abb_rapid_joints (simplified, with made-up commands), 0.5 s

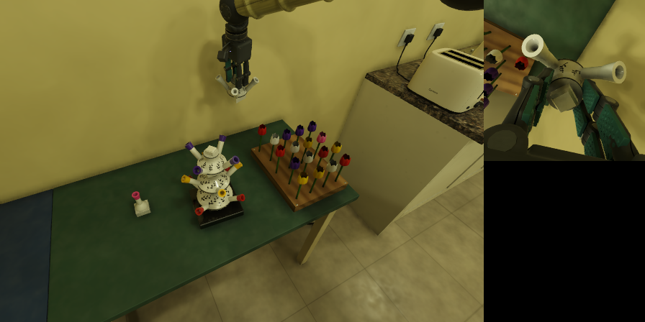R joints 130 19 0 60 -23 -62 101, 945 -517 315, 10 -18 -98, 95 -26 14, 40. Torso joints 637. Base. Camera 506 109 706, 38 -58 -72, -82 -57 3
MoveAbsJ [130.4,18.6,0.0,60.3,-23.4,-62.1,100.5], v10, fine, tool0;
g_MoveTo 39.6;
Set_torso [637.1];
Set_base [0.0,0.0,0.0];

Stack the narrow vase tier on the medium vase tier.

MoveAbsJ [138.7,15.2,2.8,66.3,-24.8,-66.4,92.5], v300, fine, tool0;
g_MoveTo 0.9;
